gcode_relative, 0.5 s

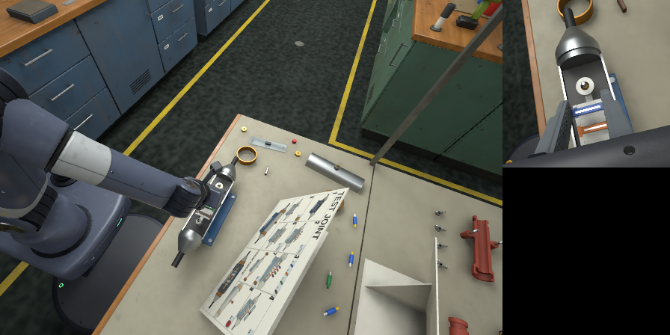R 438 255 118, 3 59 -81, 100 -5 0, 35. Base. Camera 620 -65 785, -13 55 -83, 94 34 8

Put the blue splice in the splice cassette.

G91 G1 X0.8 Y2.2 Z-11.2 A0.0 B0.0 C0.0 S30.3
